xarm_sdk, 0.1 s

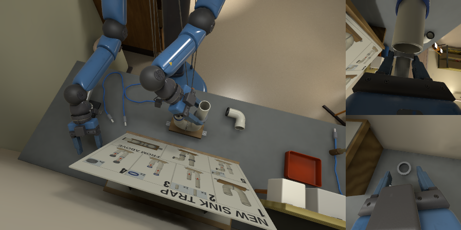R 702 -399 72, 77 4 -64, 5 -100 0, 70. L 628 36 192, 30 70 -65, -92 40 0, 49. Base. Camera 850 -79 767, -37 3 -93, 6 100 0
right.set_servo_cartesian([701.6, -399.1, 71.6, 179.7, -50.0, 3.3])
right.set_gripper_position(632)
left.set_servo_cartesian([627.7, 36.2, 191.6, 180.0, 49.7, -113.5])
left.set_gripper_position(447)
base.move(0.0, 0.0, 0.0)

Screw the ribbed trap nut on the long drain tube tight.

right.set_servo_cartesian([701.4, -398.7, 71.9, 179.6, -50.0, 3.3])
left.set_servo_cartesian([627.3, 37.0, 191.2, 180.0, 49.7, -132.0])
left.set_gripper_position(376)
